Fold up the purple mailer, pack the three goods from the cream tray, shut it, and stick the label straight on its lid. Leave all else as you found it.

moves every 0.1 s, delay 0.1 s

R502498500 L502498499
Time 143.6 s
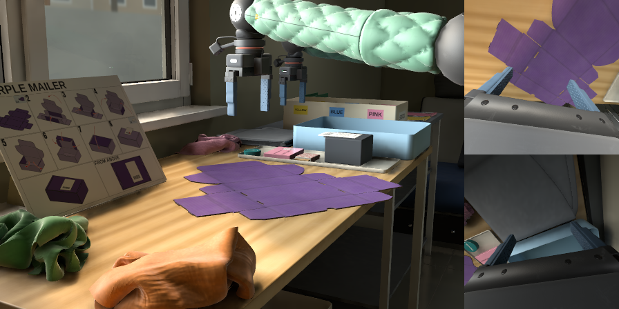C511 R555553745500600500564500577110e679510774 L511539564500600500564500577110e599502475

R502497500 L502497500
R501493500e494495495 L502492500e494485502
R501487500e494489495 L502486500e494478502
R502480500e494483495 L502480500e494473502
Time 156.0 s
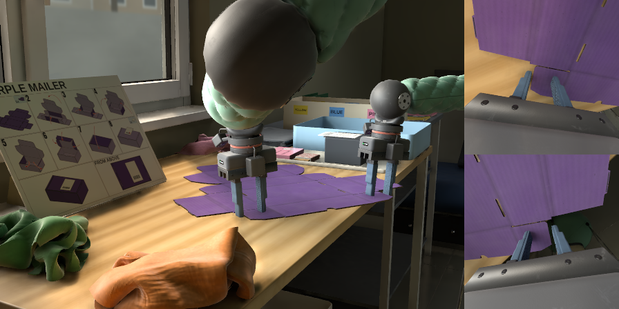C511 R585586559492600496589509544041e701521619 L510586522507600503589492544040e510503397

R496498499 L505499502
R494498497 L508499504
R496497497 L507498503
R498494498 L506495502501500499500
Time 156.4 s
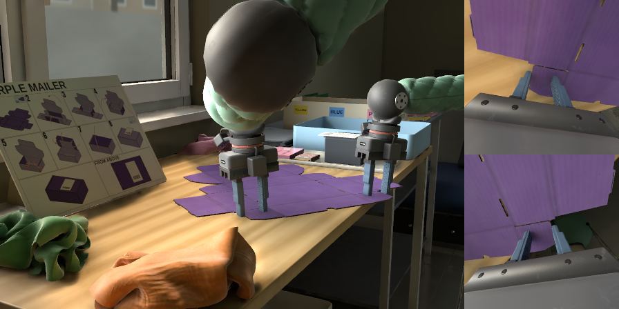C511 R583586559493600496589508544042e699522618 L511586523507600503589492544041e510504398

R498489497 L506489502
R496484496 L507485502
R494480495 L509481503
R491478494 L512479504e500502502
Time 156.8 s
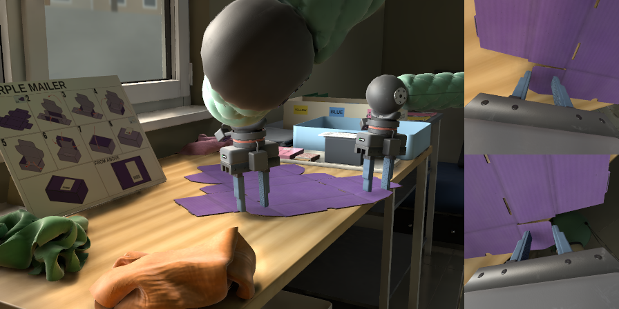C511 R583583558494600497589507544043e698521619 L512582523506600503589493544041e509503398

R488479492 L515479506
R489483493499500504500e489497502 L514482506502500497500
R503494500494500512500 L500494499506500488500
R521506510489500521500 L483507490511500478500
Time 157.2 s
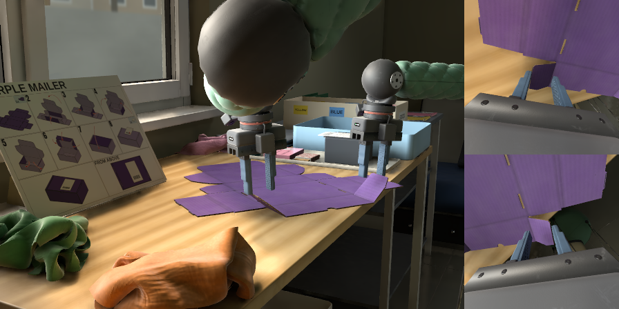C511 R579574556492600496589509544041e693520620 L516574525507600504589492544040e508502398

R523517510487500527500 L482516490514500474500e510495482
R512522503487500527500 L493520495514499474500e518513492
R495514496491500518500 L508513503509499483500
R483501492 L516501509
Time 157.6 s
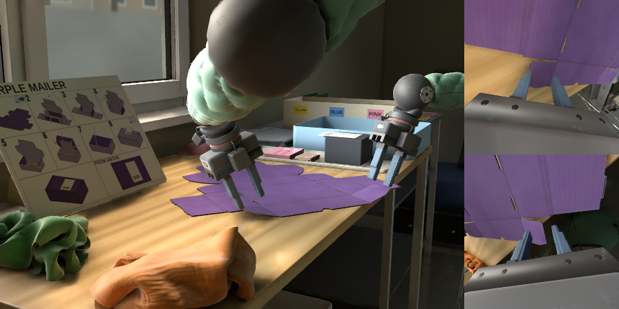C511 R585580559461590480581544540041e723521617 L511580522540589520580455540040e512501391

R479491490 L519492510
R481487491e477503501 L519487510
R483485491e477502502 L520484509
R483485490e476503500 L522484509
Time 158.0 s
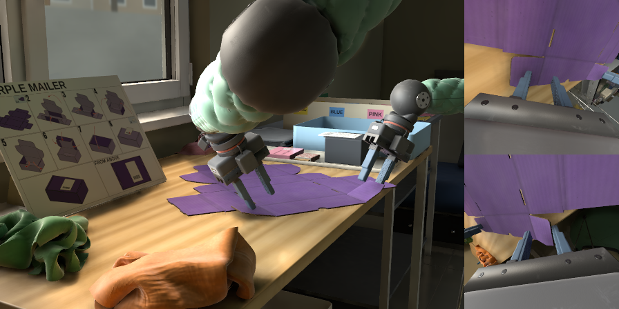C511 R577579556456587478578550538041e718523615 L517579526545587523577450539040e514504392

R483486489e475504498 L522486509
R482488489e475503498 L521489509
R480494489 L522494510
R479500489500500501493 L522500511500500500494
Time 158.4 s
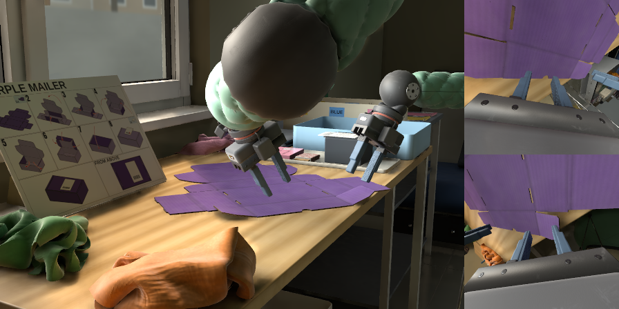C511 R570573551455587478578550538041e709525615 L526574530545587523577450539040e514506394

R481509490 L521508510
R483515491500500500495 L520514509500500500496
R486516491 L517516507
R487515492e483506492 L516515507
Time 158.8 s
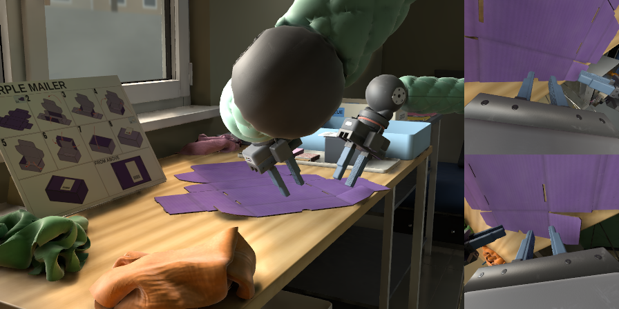C511 R561577548455587478578550538030e701528611 L534577534545587522577450539030e517511397

R492511495e488503496 L510511504
R498506499 L504506501
hold
R501496500 L502496500
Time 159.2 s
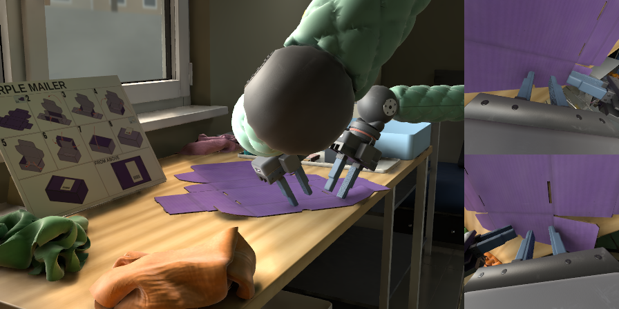C511 R557582545455587478578550538030e697530609 L538582536545587522577450539030e520516399

R500480500 L501479501
R499463505 L497463504
R495462523e492482520 L486463518
R491474542501500499503e492477525 L474474534500500501503
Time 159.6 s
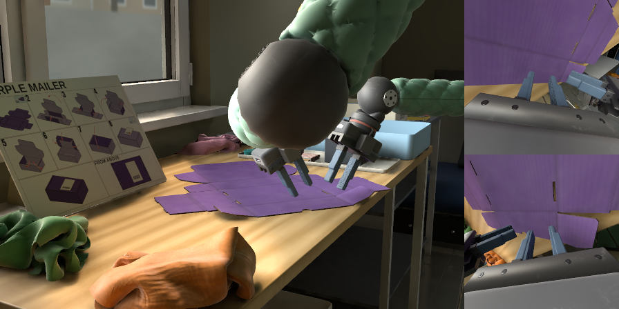C511 R557575546455586478578550538030e696529611 L538575537545587522577450539030e518513399

R493488555502500496500e493475526 L462487540498501504500
R499497561504500493505e494474525 L453497538496500508505
R508503561506500489500e494473525 L448503531494500512500
R514503559507500486503 L447503525493500514503
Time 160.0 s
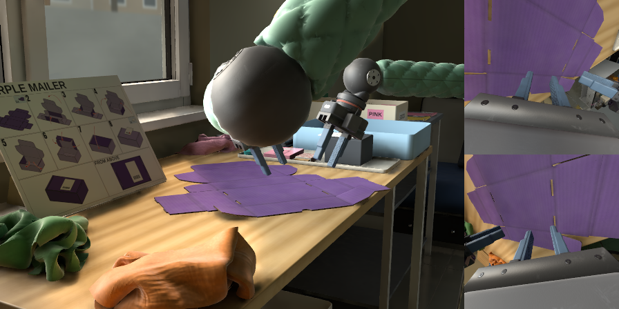C511 R554569568460590481580545540035e695518621 L522569552540590520580456540035e510516415

R517504559508500484500 L444503522492500516500
R517505559508500484500 L445504521492500516500
R515510553507500485500 L450509520493500515500
R512514544506500488500e487484510 L459514518495500513500
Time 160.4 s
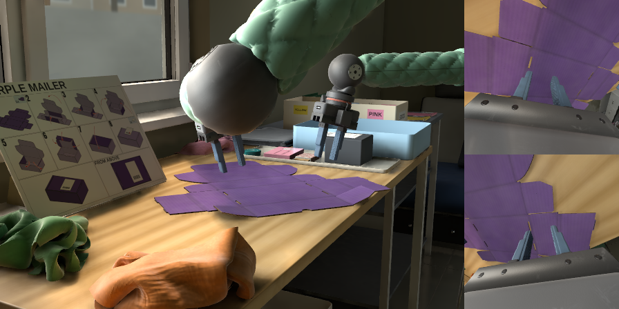C511 R560571593480598490587522543038e692508630 L499571562520598509587478544038e502515432

R507519527504500493500 L476519511497500508500
R503520510502500497503 L493520503499500504503
R502514499 L501514499
hold
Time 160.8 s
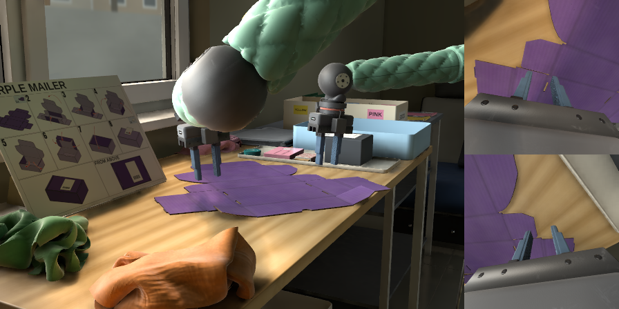C511 R563579605492600496589509544041e690505632 L487579568508600504589491544040e500516440

hold
hold
hold
hold
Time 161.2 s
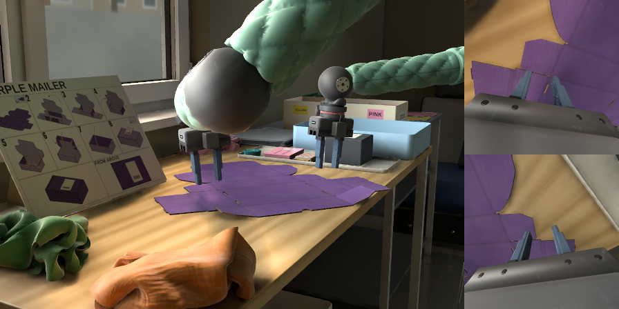C511 R563580605492600496589509544041e690505632 L487580568508600504589491544041e501516440

hold
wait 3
L502498499
hold
hold
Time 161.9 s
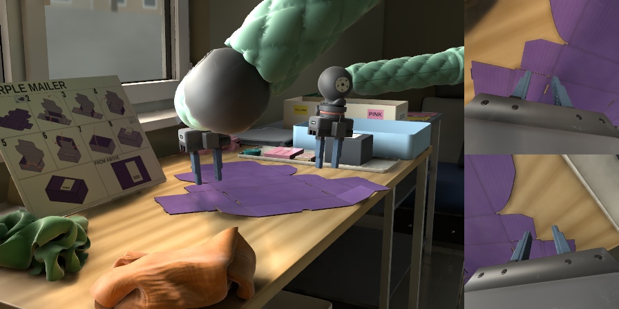C511 R563580605492600496589509544041e690505632 L487580568508600504589491544041e501516440

hold
R489500494500504500500 L485499505500504500500
R478503490500508500500 L471501509500507500500
R480509490500507500500 L474508509500506500500
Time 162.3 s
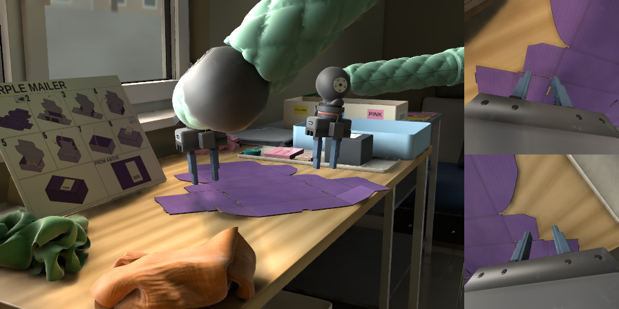C511 R559581604492600496591509541041e688506631 L483581569508600504591491541041e500516441

R491513495 L487514505500503500500
R498510498 L497510502
R500505499 L502504500
R497501498e490499498 L507500501
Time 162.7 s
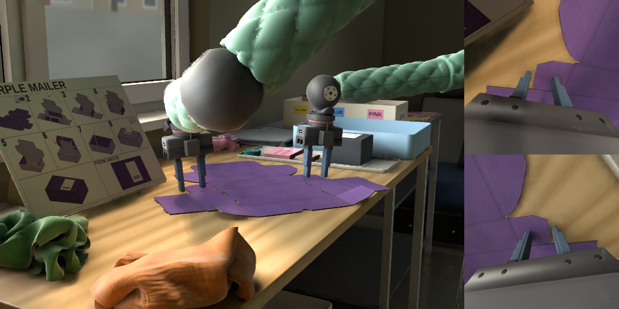C511 R555586602492600497593508536041e682510627 L477586571508600503592491537041e500516446

R494500496e487499498 L510499502
R493498496 L507498502
R496495497 L504496501
R496489497 L504490502
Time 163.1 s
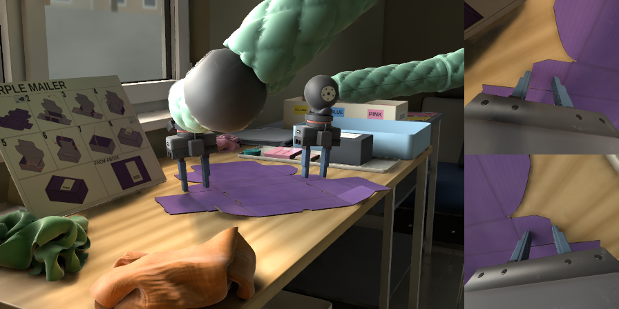C511 R554586601493600497593507537042e680509627 L479586572507600503593492537042e500516446

R496483497 L507484502
R494479496 L510479502
R492478495 L513478503
R488478493 L516479505
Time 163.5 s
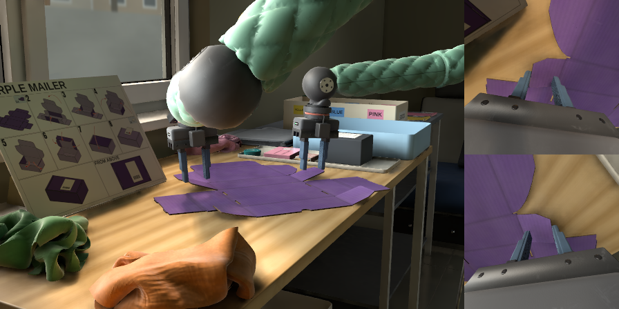C511 R552579601493600497593507537042e679508628 L480579572507600503593493537042e499515446

R485480492 L517482506
R487486493 L515488506
R492493495499500503500 L510493504501500497500
R504500500497500507500e514503502 L499499500503500493500
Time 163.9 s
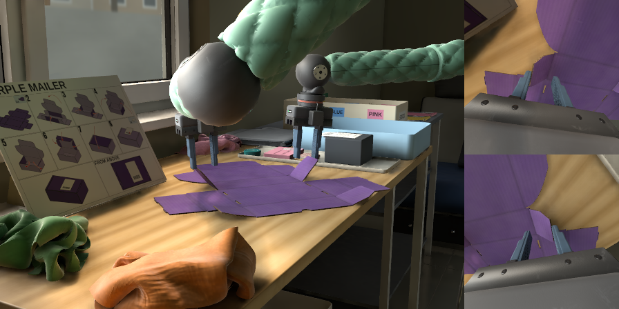C511 R548572599493600497593507537041e674505628 L485572574507600503593493537041e498514447

R516504505495500512500 L488503495505500488500
R523506508494500514500 L481505492506500486500
R523505508494500515500 L481504491506500486500
R517513505493500519500 L486513493508500482500
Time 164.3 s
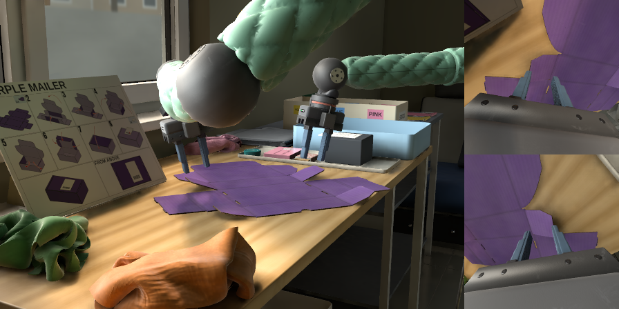C511 R554574601478597491590524535041e687508630 L479574572523597509590475536041e498514444

R510521503492500521500 L492520495509500480500
R504520501494500517500 L499520498507500484500
R499512500497500510500e509508492 L502512500503500492500
R498504499 L503505501501500497500
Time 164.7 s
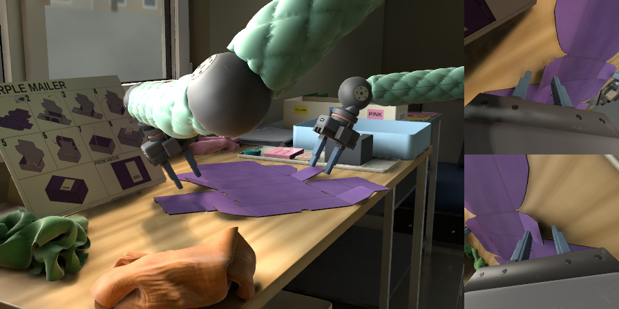C511 R557582602455587482581548532041e706515625 L476582570545587518581451532041e501518444

hold
R501499499
hold
R500499499 L502499500
R495499497499500500500 L507499502
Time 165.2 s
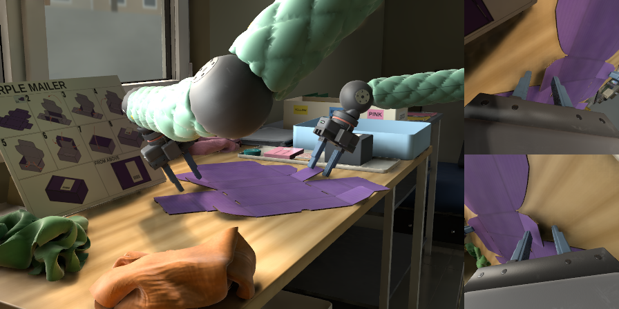C511 R556583602453587482580550532041e707515624 L476582570547586519580450532041e502519445

R490499495 L512499504
R491499496 L511498503
R496498498 L507497502
R499494499 L504493501
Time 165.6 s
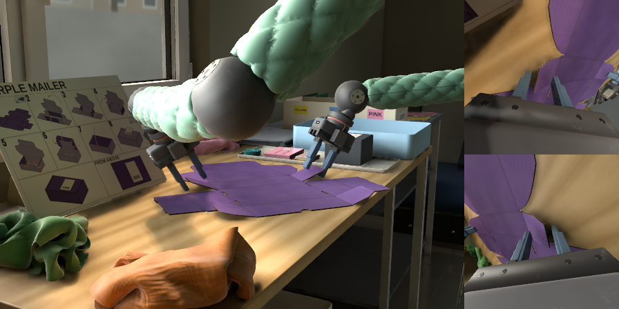C511 R553582601454587481581550532041e703516624 L479582572546587518580450532041e503519445

R499491498 L504490501
R497489497 L505488501
R494488496 L508488502
R489489495 L513489504
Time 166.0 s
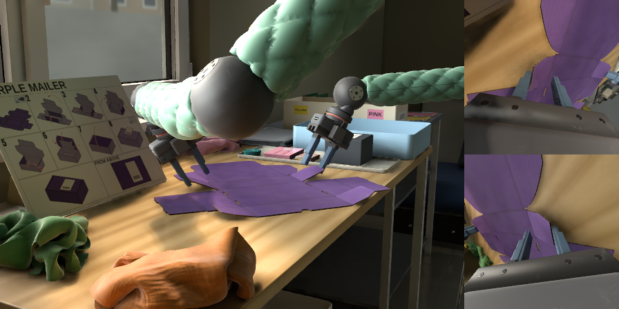C511 R552579600453587481581550532041e703516624 L481579572547587519580450532041e503519445

R485491493 L517491506
R482491492 L520491508
R480490491e474499499 L523490509
R480490491e474498499 L523490508
